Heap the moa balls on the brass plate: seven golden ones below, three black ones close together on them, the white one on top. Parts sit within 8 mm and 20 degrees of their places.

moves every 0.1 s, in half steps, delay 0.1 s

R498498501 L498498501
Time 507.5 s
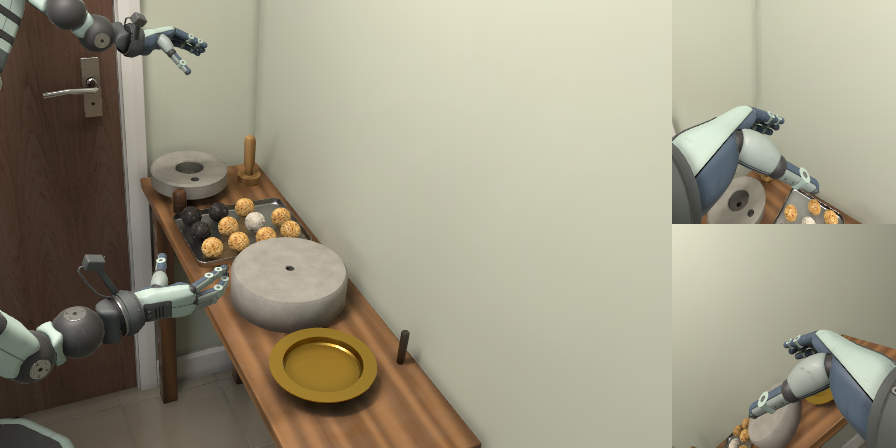C532 R459672489523495597597504478081t513490603i518589604m503590605r489590602e384632420 L441640626585552494481519404081t513510603i518411604m503411605r489410602e348606639

B501496500
B503487500
B506473500
R501502490 L501498490 B509460500
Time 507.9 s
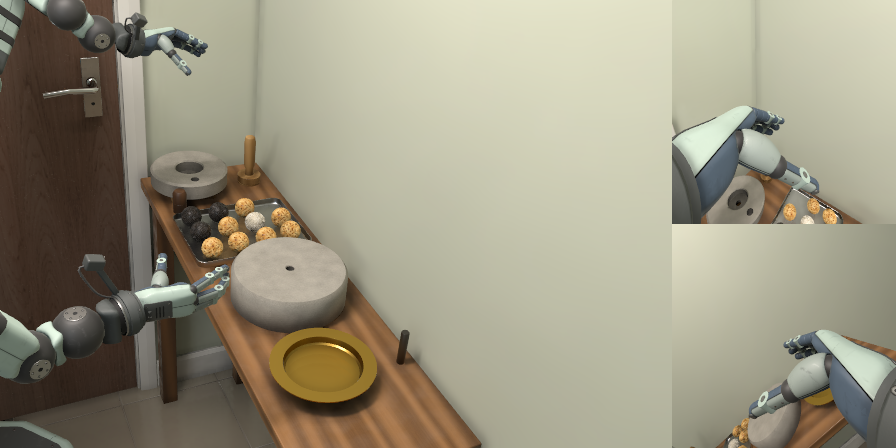C532 R460672486523496597597504478081t513490603i518589604m503590605r489590602e385632415 L442640623585552494481519404081t513510603i518411604m503411605r489410602e350606634

B512450500
B514443500
B515439500
B514438500
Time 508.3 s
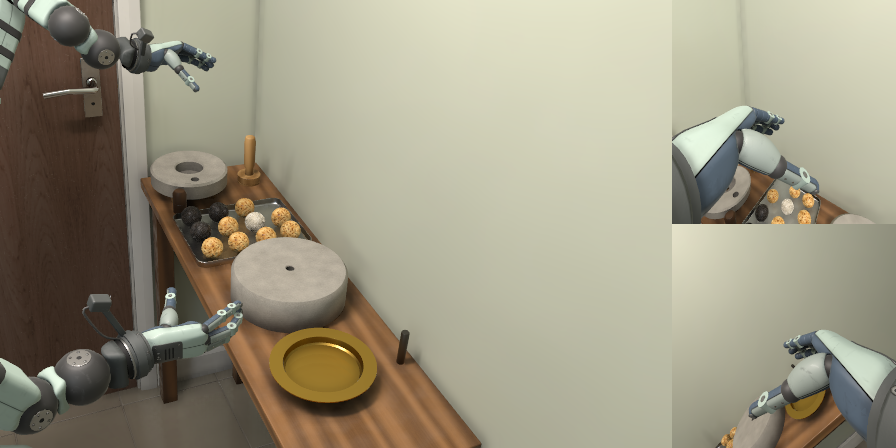C532 R468672461523495597597504477081t513490603i518589604m503590605r489590602e393632392 L450640598585553494481519404081t513510603i518411604m503411605r489410602e358606612

B514441500
B512447500
B510456499
B507467499
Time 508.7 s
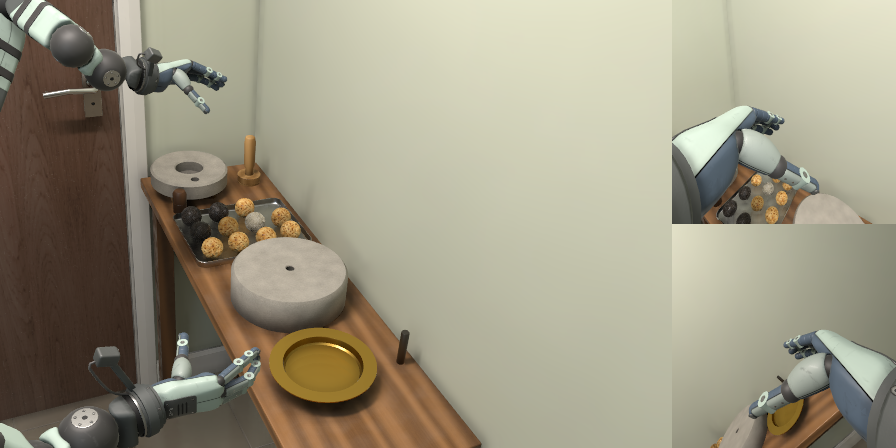C532 R476673437523495597597504477081t513490603i518589604m503590605r489590602e400632370 L458640574585553494481520404081t513510603i518411604m503411605r489410602e365606590

B505479500
hold
hold
hold
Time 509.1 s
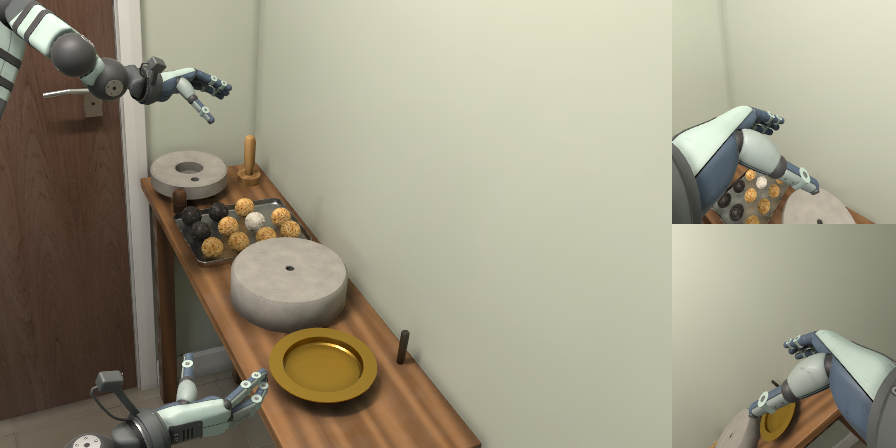C532 R477672434523495597597504478081t513490603i518589604m503590605r489590602e402632365 L459640571585553494481519404081t513510603i518411604m503411605r489410602e366607585

hold
hold
hold
hold
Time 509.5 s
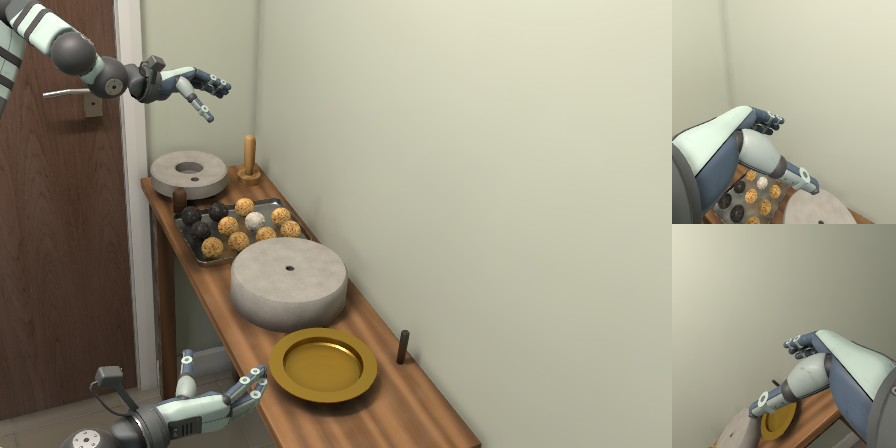C532 R477672434523495597597504477081t513490603i518589604m503590605r489590602e402632365 L459640571585553494481519404081t513510603i518411604m503411605r489410602e367606585

hold
hold
hold
Li499500500m500508500r500503501
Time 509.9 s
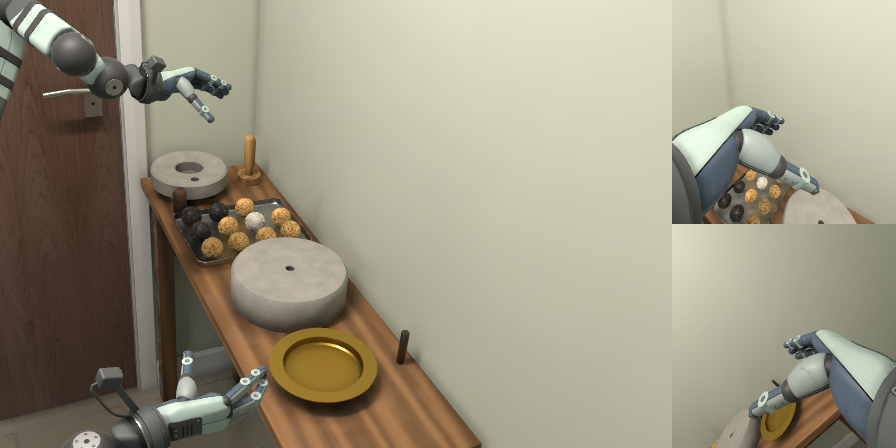C532 R477672435523495597597504477081t513490603i518589604m503590605r489590602e402632365 L459640572585553494481519404081t513510603i518411604m503411605r489410602e367606585

Li497500500m500529494r500520500
Li496500500m501547476r501549484
Li496500500m502543464r502552463
Lm502525467r502535457
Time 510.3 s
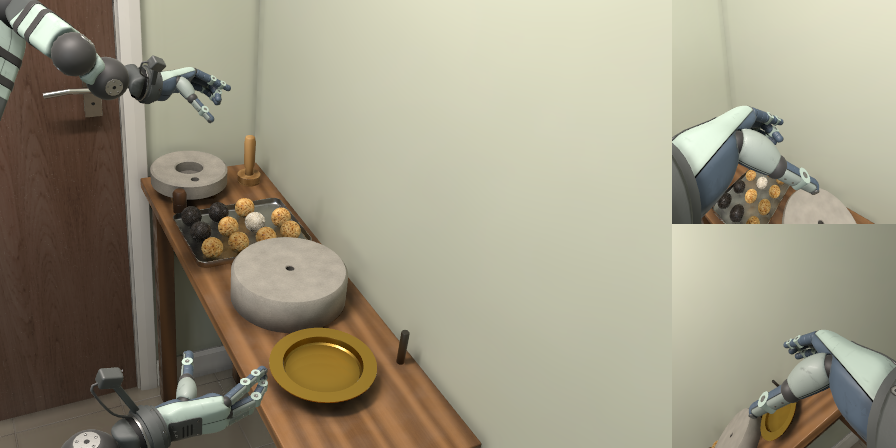C532 R477672435523495597597504477081t513490603i518589604m503590605r489590602e402632365 L459640571585553494481519404062t513510603i514411604m505460578r491462579e367606585

Lm501508481
Lm500502492
Lm500501495r500500495
L497504503t500498501i500503501m500500496r500499496
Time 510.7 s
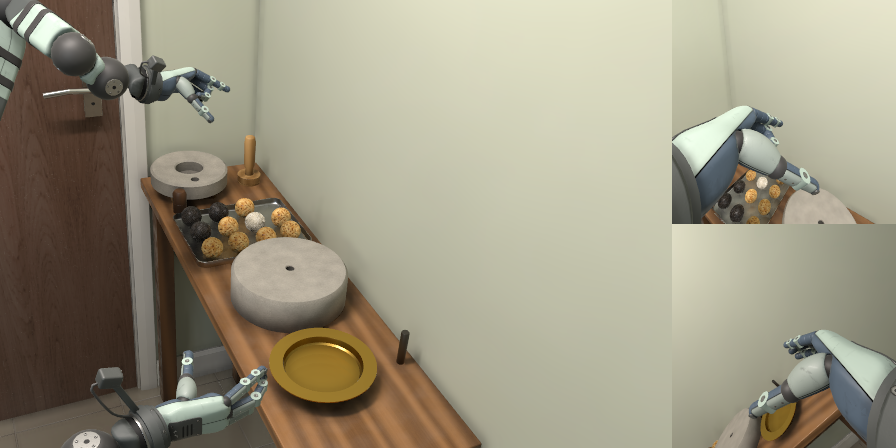C532 R477672435523495597597504477081t513490603i518589604m503590605r489590602e402632365 L459640571585553494481519404060t513511603i513412604m505464565r491467559e367606585

L498518516499500502500t500495501i500506501
L497534532t500491501i500509501
L497550549499498504500t500489501i500504500
L496562559498496508500t500490501i500499499
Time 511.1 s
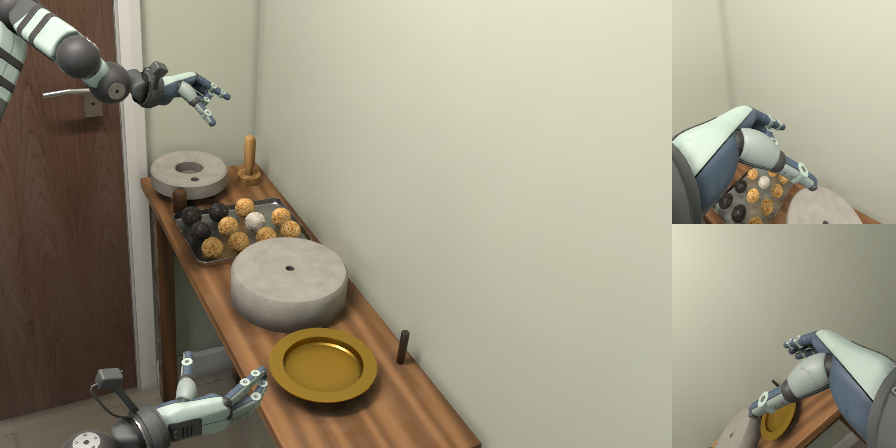C532 R477672434523495597597504477081t513490603i518589604m503590605r489590602e402632365 L459647577584554494482519403047t513503605i513423607m505463562r491466556e366612590

L496570567495496509500i500496498
L497576572495496509500t500502498i500496498
L496578574497496512500t500500499i500496498
L496578574497496512500i500497498e482614543
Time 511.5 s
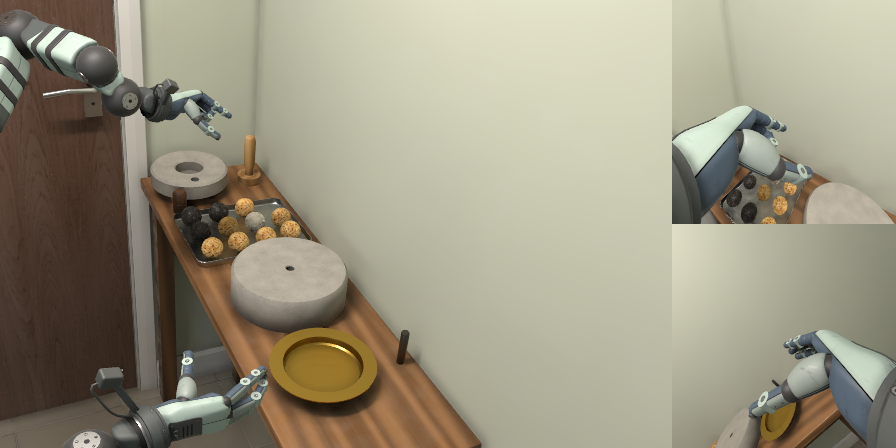C532 R477672435523495597597504478081t513490603i518589604m503590605r489590602e402632365 L458663592580560495483514403043t513499605i513423607m505463562r491466556e363630600

L497578572497496512500t500498500i500495499e480624536
L494580573494496513500t499500500i500492498e479610523
L496578574494494515500i500496498e476588512
L497576572496496514500i500500499
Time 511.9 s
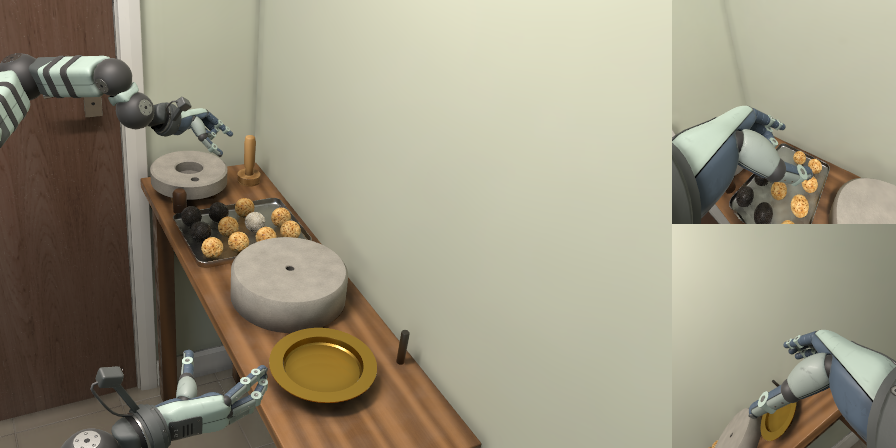C532 R477672435523496597597504477081t513490603i518589604m503590605r489590602e401632365 L458679607574567495485509402044t512497604i513418606m505463562r491466556e358653605

L494580573498494516500i499501499
L497580572496494514500i500499499
L499578570494496513500t501500500i500497498
L497580570495496511500i500497498
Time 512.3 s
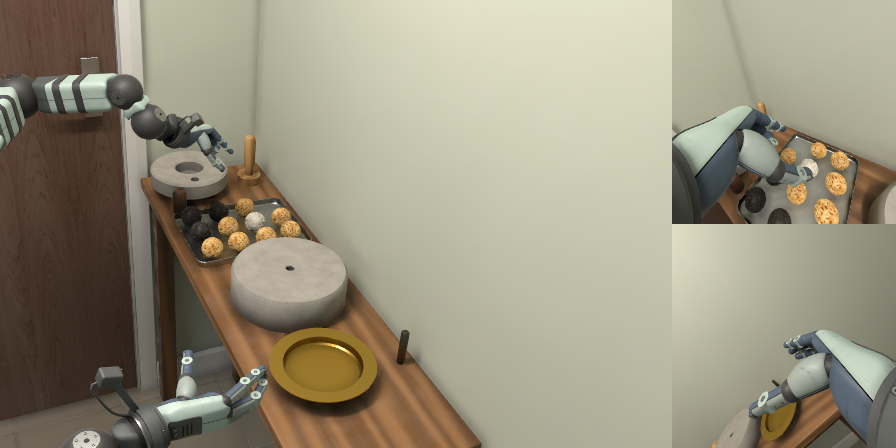C532 R477672435523495597597504477081t513490603i518589604m503590605r489590602e402632365 L458696622567574495488505401042t512498604i513423607m505463562r491466556e355660606

L498578568497496512500t501496500i500496499
L500578566497496510500t500494501i500498500m500500497r500500498
L503576565497496510500i500499500
L503572559498498508500t500502500i500493498m500500499r500500499
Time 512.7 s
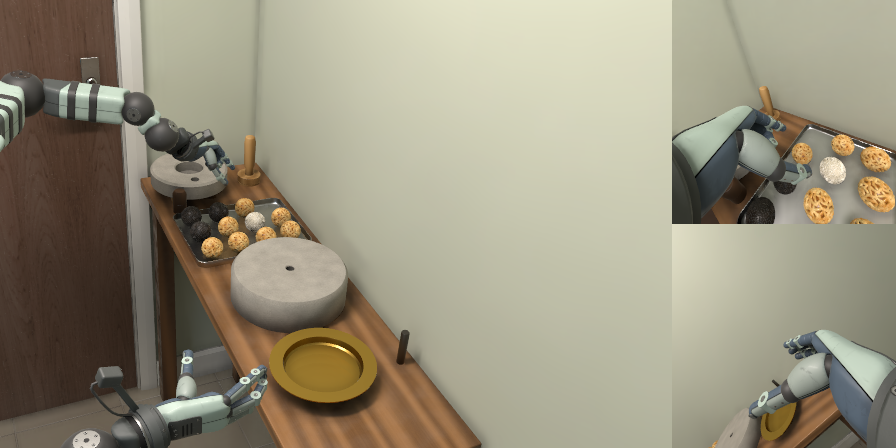C532 R477672435523495597597504477081t513490603i518589604m503590605r489590602e402632365 L458714637561579495490501400038t513493605i513421607m505463560r491466554e360656606

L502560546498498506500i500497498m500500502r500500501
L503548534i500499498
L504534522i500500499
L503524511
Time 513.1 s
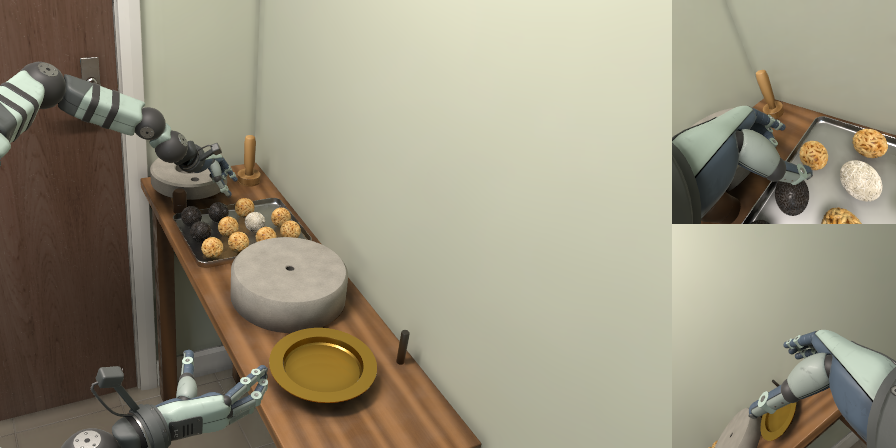C532 R477672435523495597597504477081t513490603i518589604m503590605r489590602e402632365 L459725645559581495491500400042t513497605i513421606m505463562r491466555e370652604

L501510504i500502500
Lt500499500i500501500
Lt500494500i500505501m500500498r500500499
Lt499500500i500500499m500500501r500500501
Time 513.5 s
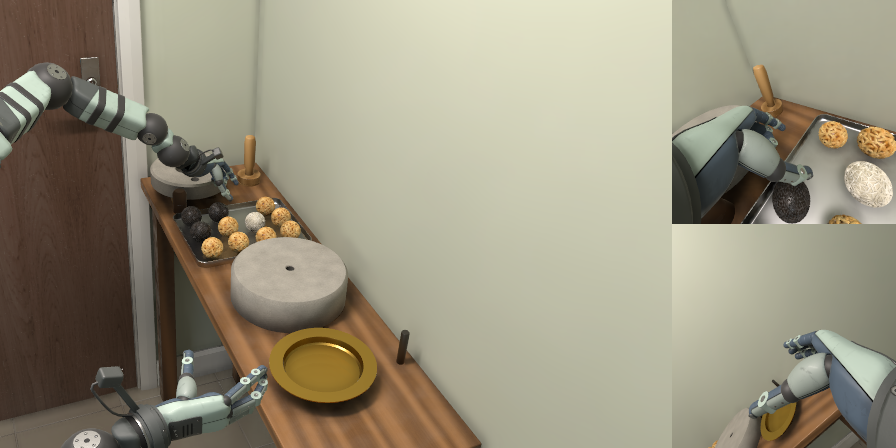C532 R477672435523495597597504477081t513490603i518589604m503590605r489590602e402632365 L459727646559581495491500400039t513494605i513423606m505463561r491466555e372652604

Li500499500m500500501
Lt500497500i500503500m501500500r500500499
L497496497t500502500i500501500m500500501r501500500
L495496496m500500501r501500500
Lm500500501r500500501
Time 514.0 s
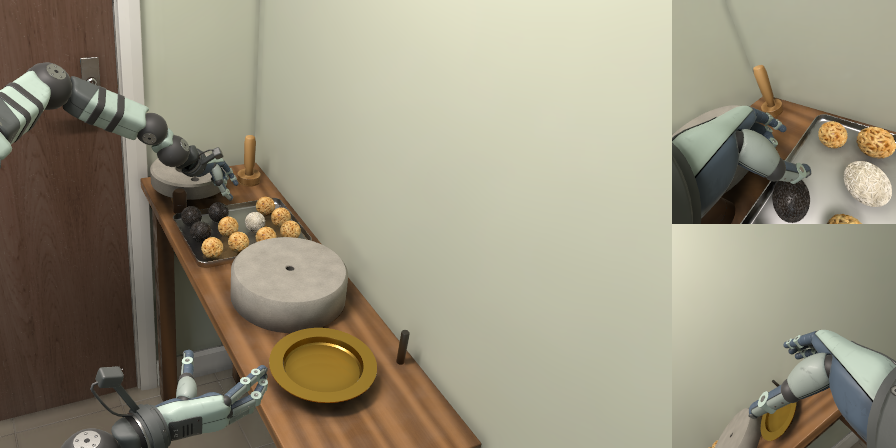C532 R477672435523495597597504477081t513490603i518589604m503590605r489590602e402632365 L459726646559581495491500400039t512496605i513424606m505464563r492466555e371652604

hold
Lm500500499
hold
L510492503
L527488507
L543492510501500498500
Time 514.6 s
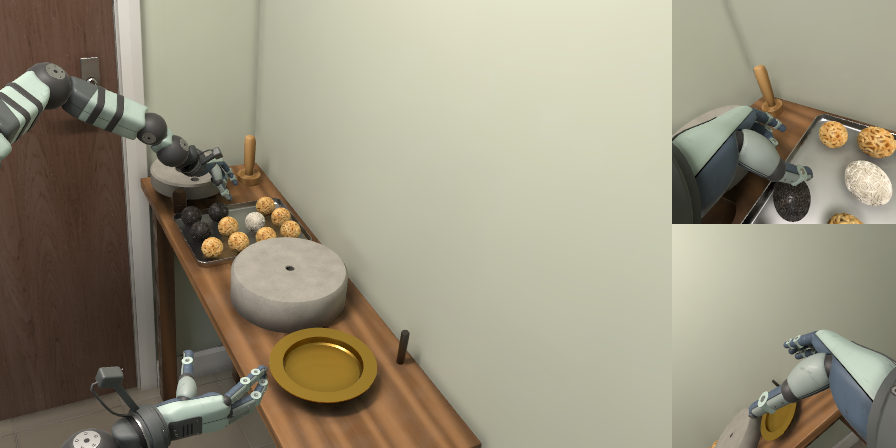C532 R477672435523495597597504477081t513490603i518589604m503590605r489590602e402632365 L461726646559581495491500400042t513497605i513424605m505463562r492466556e374651603

L554506509499498496500
L548514507
L534516503501500498500
L516508500
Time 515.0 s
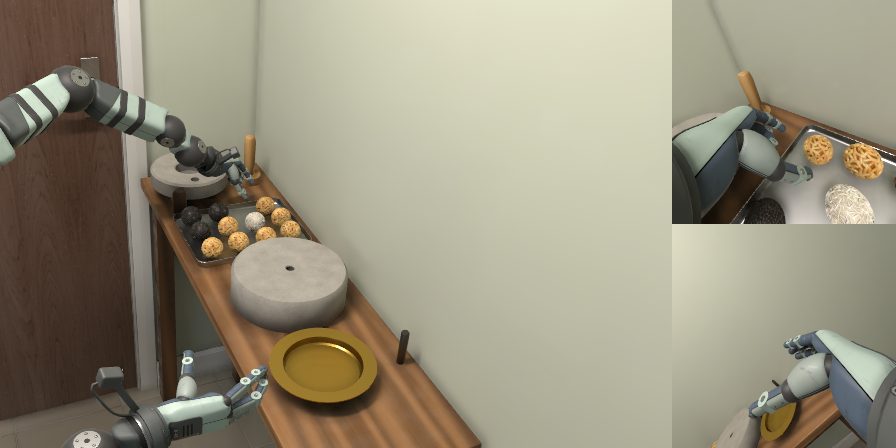C532 R477672435523496597597504477081t513490603i518589604m503590605r489590602e402632365 L472728648560580495492500400042t513497605i513424605m505463562r492466556e387652599

L502502499501500498500
hold
hold
L515512498t500501500
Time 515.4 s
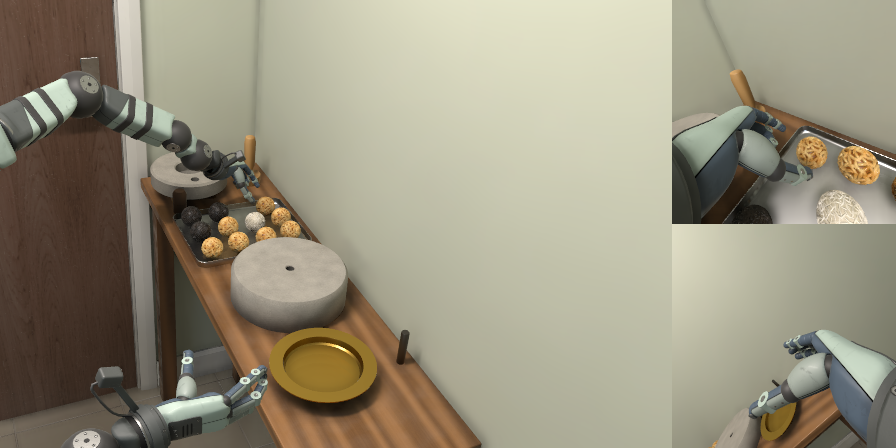C532 R477672435523495597597504477081t513490603i518589604m503590605r489590602e401632365 L472728648561579495492500400042t513497605i513424605m505463562r492466556e388652599

L528526495501500498500t500497500i500504500
L531530494
L522522496i500504500
L511514497t500497500i500504500
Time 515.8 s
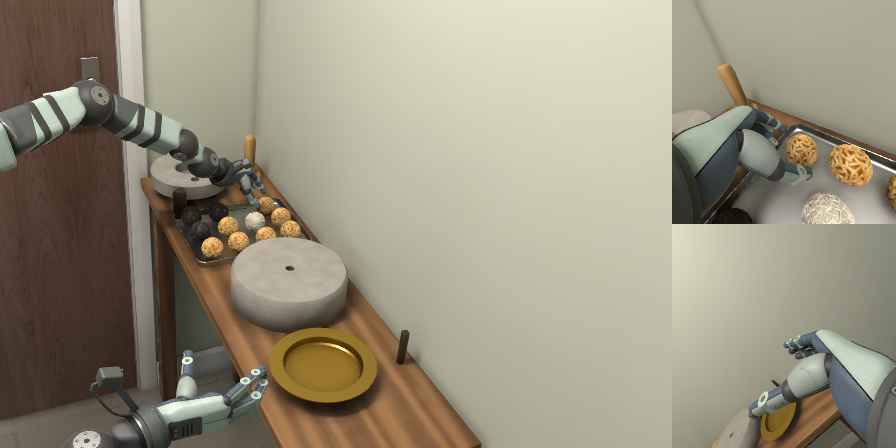C532 R477672435523495597597504477081t513490603i518589604m503590605r489590602e402632365 L478734648561579495491500400038t513495605i513427605m505463562r492466556e395658595

L504508499t500497500i500504500
Lt500497500i500504500
Lt500497500i500505500
L499498498t500497500i500505500
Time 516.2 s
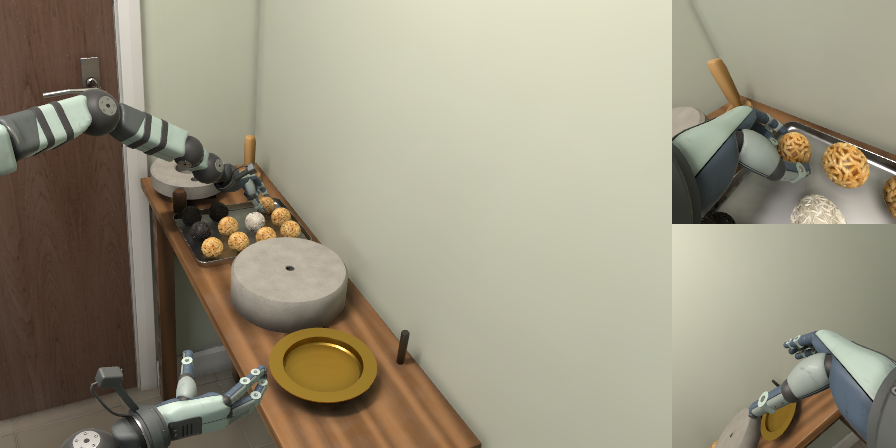C532 R477672435523495597597504477081t513490603i518589604m503590605r489590602e401632365 L479735648562579495491500400032t512492605i513432606m505463562r492466556e397659594

Lt500497500i499505500
Lt500496500i499505500
Lt500498500i500502500
L498498499t500495499i501505499m500500498r500500498
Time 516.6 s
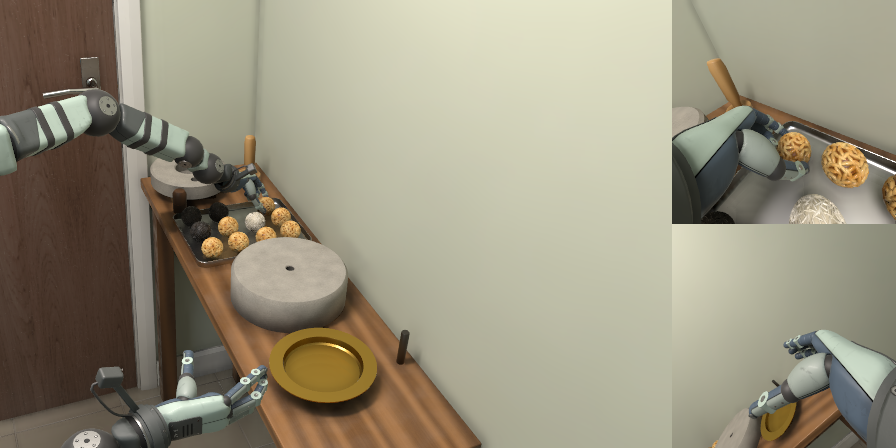C532 R477672435523495597597504477081t513490603i518589604m503590605r489590602e401632365 L479735647562579495491500400029t512491605i512435606m505464562r492466556e397659594

Lm500500497
L499494498t500493499i501507499r500500497
L499480498m500500497
L500462494500502500500m500500497r500500498
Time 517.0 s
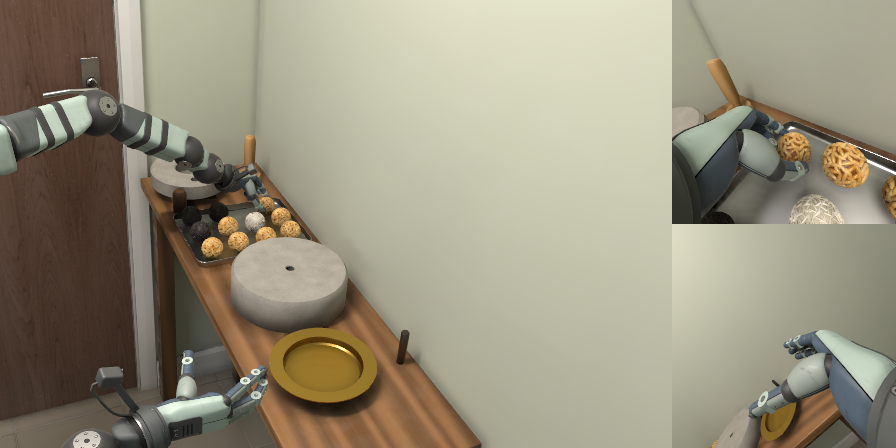C532 R477672435523495597597504477081t513490603i518589604m503590605r489590602e401632365 L479735647562579495491500400028t512490604i513436605m505463559r492466553e396658594

L502442484500504500500r500500498
L507428469500506500500
L512424447500510500500
L520426427500514500500t501494500m500499499r500499498
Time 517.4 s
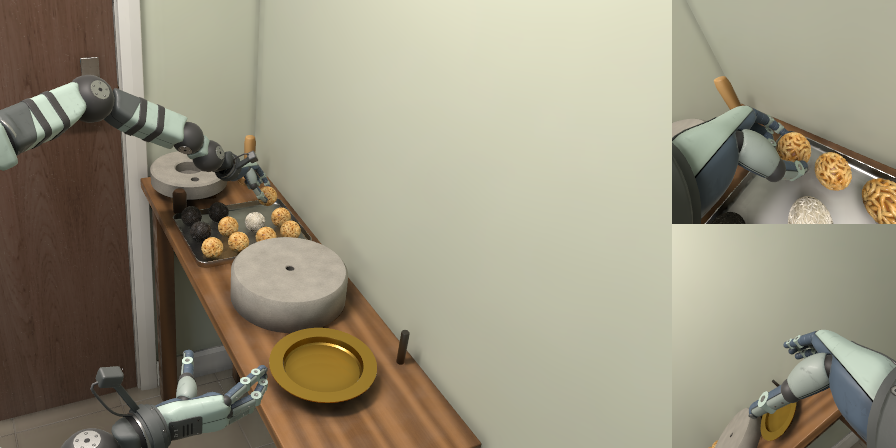C532 R477672435523495597597504478081t513490603i518589604m503590605r489590602e401632365 L481723643561579493488500401027t512490604i513436605m505463557r492466551e391649596

L527436410500514500500
L531448401500516500500
L533460395500518500500
L531470394500520500500
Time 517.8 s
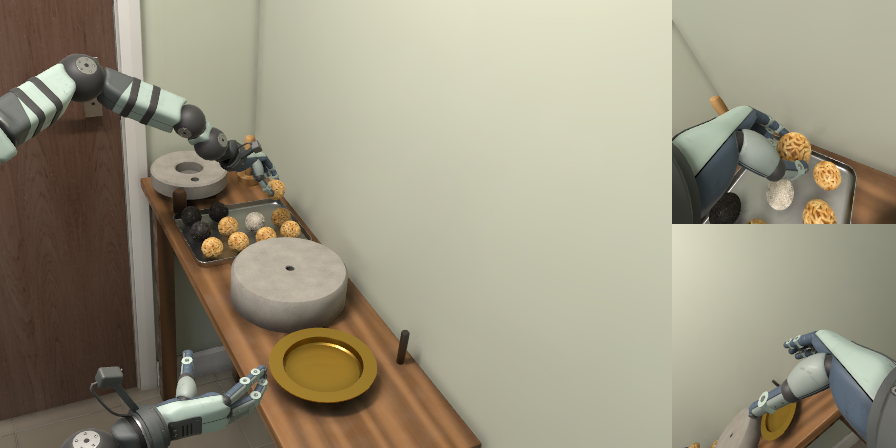C532 R477672435523495597597504477081t513490603i518589604m503590605r489590602e401632365 L486711624560579486477500403028t512490604i513436605m505463556r492465549e391640595

L534478393500520500500
L534482393500520500500
L534488391500522500500
L534490391500522500500
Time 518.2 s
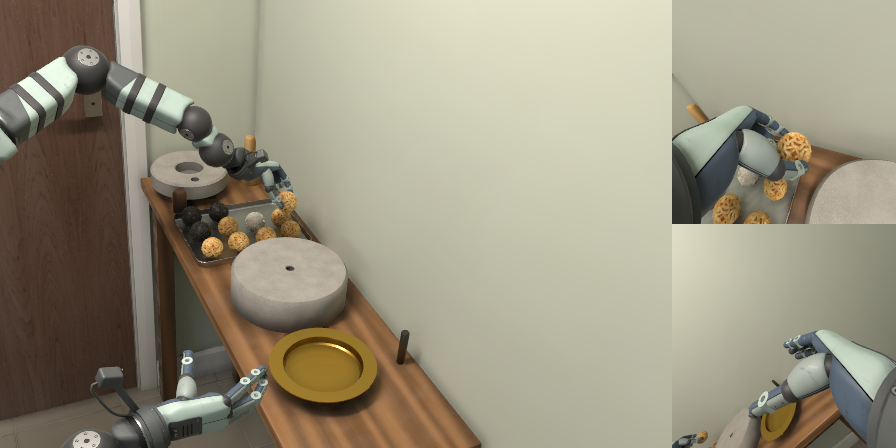C532 R477672435523495597597504477081t513490603i518589604m503590605r489590602e401632365 L494707601558579478463501407028t513490604i513436605m505462556r492465549e396636591

L534496393498522499500e539496471
L532498391498522499500e540500469
L532502391500522500500
L534504391500522500500
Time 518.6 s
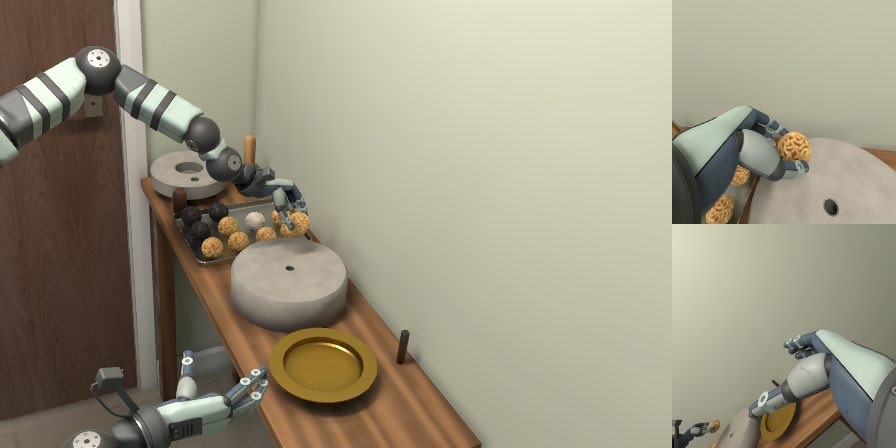C532 R477672435523495597597504477081t513490603i518589604m503590605r489590602e401632365 L501706578553579469449500414028t513490604i513436605m505462556r492465549e404635584

L534506391500522500500
L534508393500522500500
L534510393500522500500
L534514393500522500500
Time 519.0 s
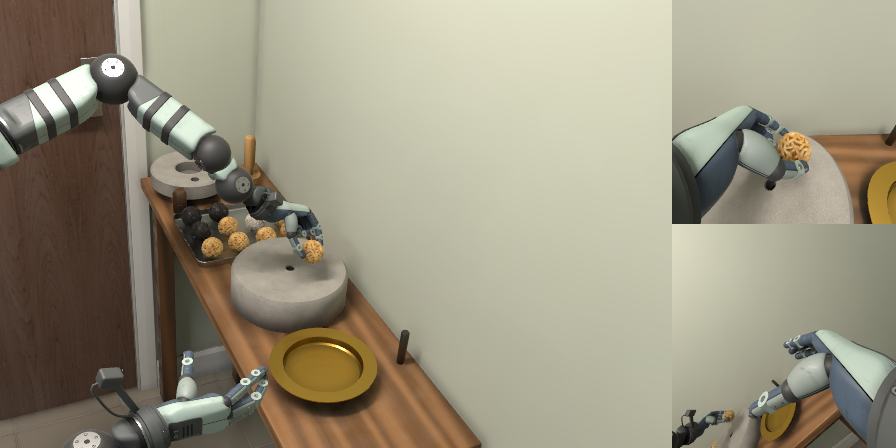C532 R477672435523495597597504477081t513490603i518589604m503590605r489590602e401632365 L508708555547579461436500423028t513490604i513436605m505462556r492465549e414635574

L533516395500520500500
L533518395498518499500
L533520395498516499500
L533524395501516498500
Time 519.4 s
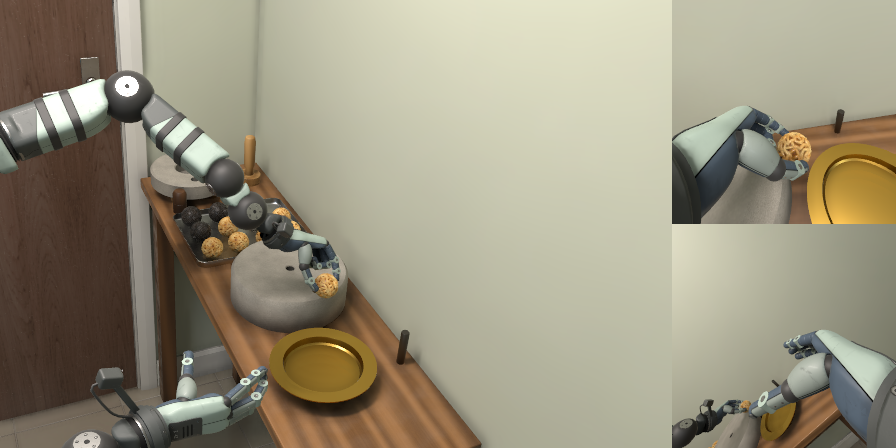C532 R477672435523495597597504477081t513490603i518589604m503590605r489590602e401632365 L515712532541579454426499433028t513490604i513436605m505462556r492465549e423639560

L530528398501514498500
L528530404500512500500
L525530418500510500500
L518530434500508500500
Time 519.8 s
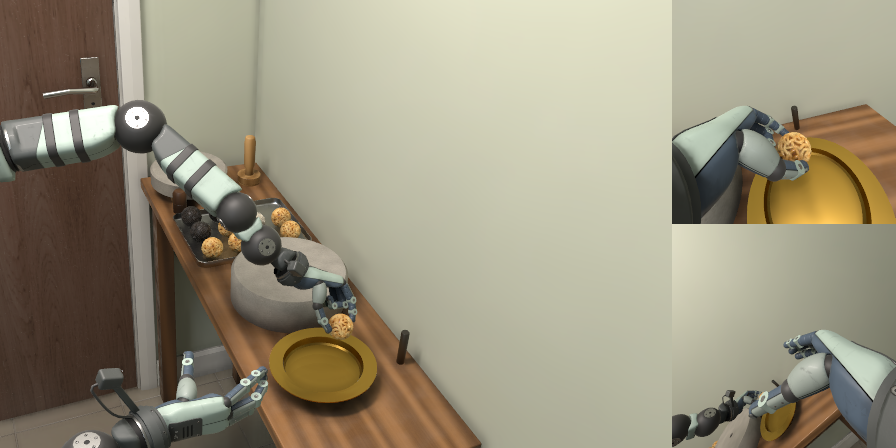C532 R477672434523495597597504477081t513490603i518589604m503590605r489590602e401632365 L522718511536579451419500441028t513490604i513436605m505462556r492465549e429647545

L510528455
L507522475
L501512490
L498502499
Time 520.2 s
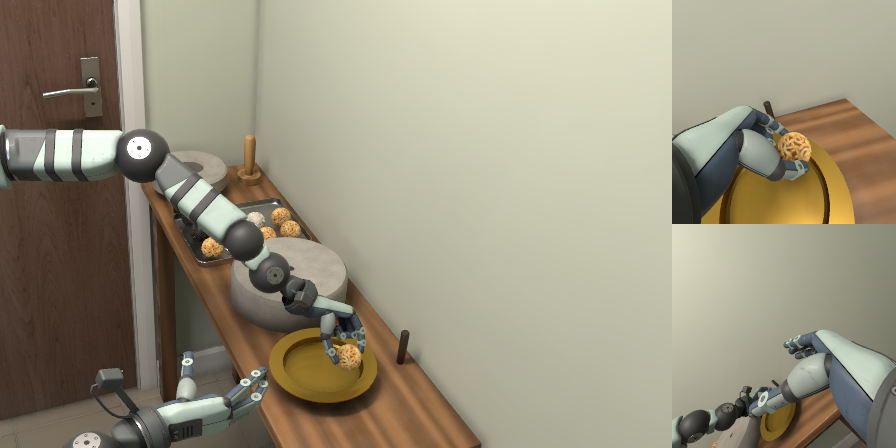C532 R477672434523495597597504477081t513490603i518589604m503590605r489590602e401632365 L525724502535579450418500443028t513490604i513436605m505462556r492465549e431653538

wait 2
L498498501
L498500501
L496514505
L496526507499500498500
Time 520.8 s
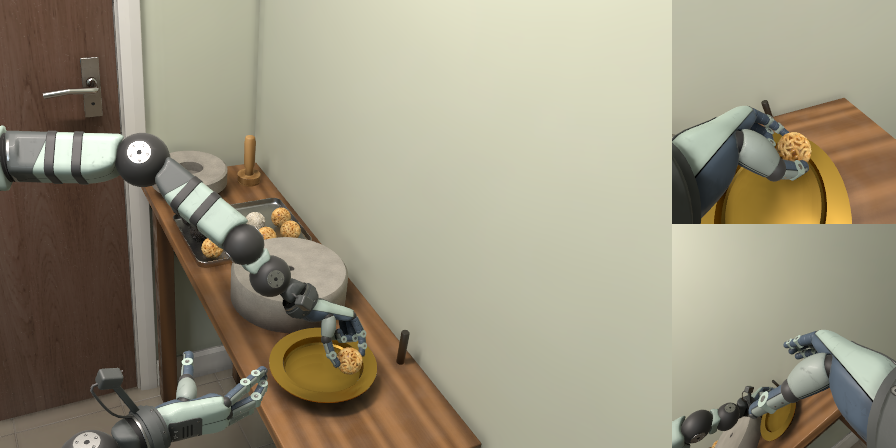C532 R477672434523495597597504477081t513490603i518589604m503590605r489590602e401632365 L525725502535579450418500443028t513490604i513436605m505462556r492465549e431654538

L496528507
L496522505
L498514501
L498508501
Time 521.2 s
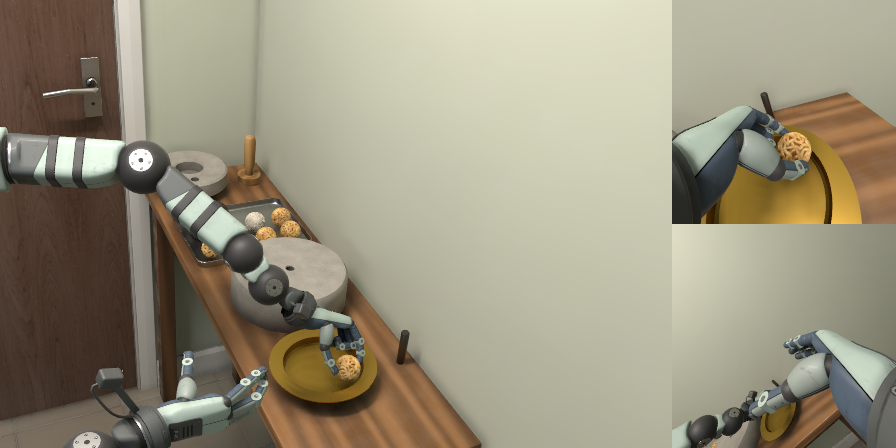C532 R477672434523495597597504477081t513490603i518589604m503590605r489590602e401632365 L525730503536578449418500443028t513490604i513436605m505462556r492465549e431658538

hold
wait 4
L497498503
hold
hold
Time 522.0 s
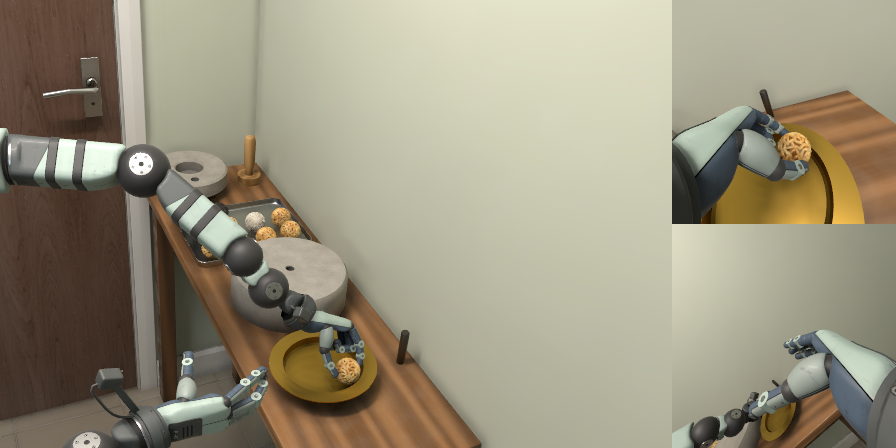C532 R477672434523495597597504477081t513490603i518589604m503590605r489590602e401632365 L525731503536578449418500443028t513490604i513436605m505462556r492465549e431658538

hold
Lt500497500i500503500
L495500503t500499500i500501500
L495502503t500501500i500499500
L498502501
L498502501t500501500i500499500
Lt500501500i500499500
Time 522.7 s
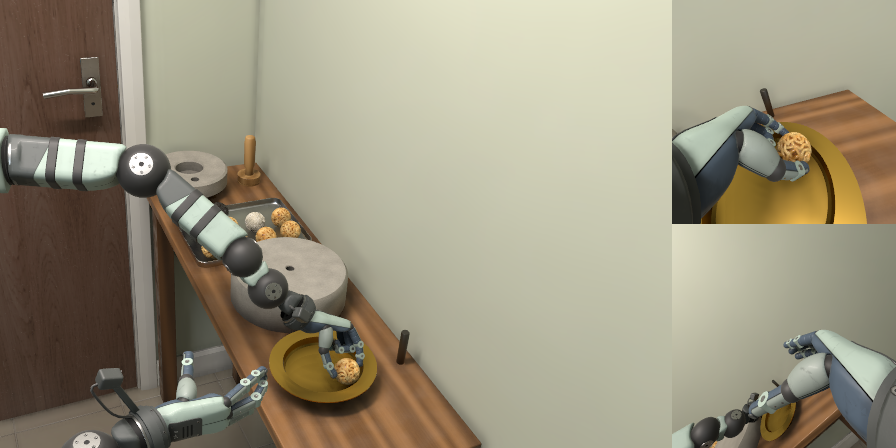C532 R477672434523495597597504477081t513490603i518589604m503590605r489590602e401632365 L525732503536578449418500443030t512491604i513435605m505462556r492465549e431659538

Lt500505500i500494500
L497494503t500508500i500488500m500501503r500501503
L494484507i500490500m500501504r500501504
L490470514t500503500i500495500m500500505r500501505
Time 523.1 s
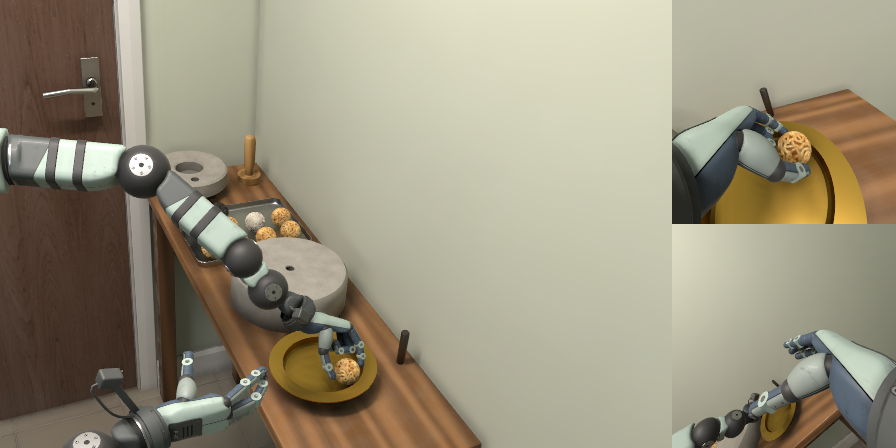C532 R477672434523495597597504477081t513490603i518589604m503590605r489590602e401632365 L524731503536578449418500443041t512498604i513424606m505463558r492466552e431657539

L483458524m500500504e497468534
L477450539500498500500t500499500r500500502e492456545
L468450562500494500500r500500501e484450560
L463456583500490500500r500500501e478456571
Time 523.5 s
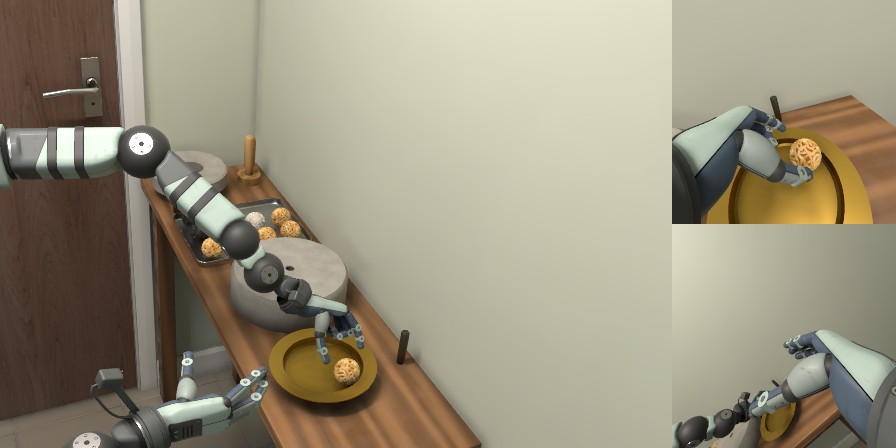C532 R477672434523495597597504478081t513490603i518589604m503590605r489590602e401632365 L521723509536578450419500442042t512498604i513424606m505463562r492466555e428648549

L459464597500486500500
L457472602500484500500
L457480604500484500500
L459484605499482502500
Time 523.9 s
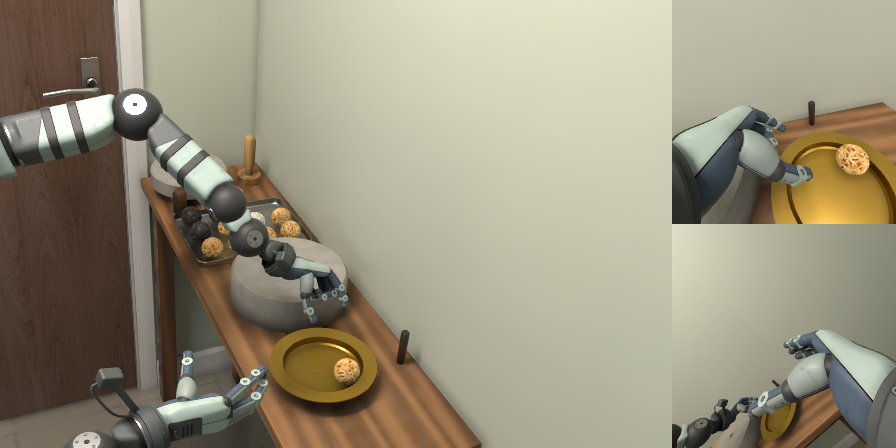C532 R477672435523495597597504478081t513490603i518589604m503590605r489590602e401632365 L513716529541579454425501434042t512498604i513424606m505463562r492466555e421640565

L458486607499480502500
L458488607500480500500
L460492607500480500500
L461496605500478500500
